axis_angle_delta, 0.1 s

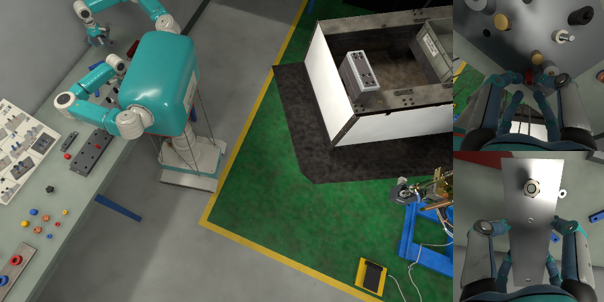R 496 -300 139, -1 0 -100, 71 70 -1, 53, tips 0 -34 122, 34 0 122, 0 32 122, -31 0 122. L 243 -48 89, -1 -1 -100, 98 -22 -1, 28, tips 0 21 123, 20 0 123, 0 -20 123, -20 0 123. Base. Camera -459 717 1298, 9 -39 -92, -98 -20 -1

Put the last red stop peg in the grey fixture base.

right position: 0.0 0.0 0.1; gripper: 3.8; thumb: 0.0 0.5 -0.1; index: -0.6 -0.3 -0.1; middle: 0.3 -0.2 0.0; ring: 0.1 -0.3 0.0
left position: 0.7 2.7 4.1; rotation: 0.00 0.00 -1.00 5.8; gripper: 2.8; thumb: 0.0 -0.1 0.0; index: 0.0 0.0 0.0; middle: 0.0 0.0 0.0; ring: 0.0 0.0 0.0
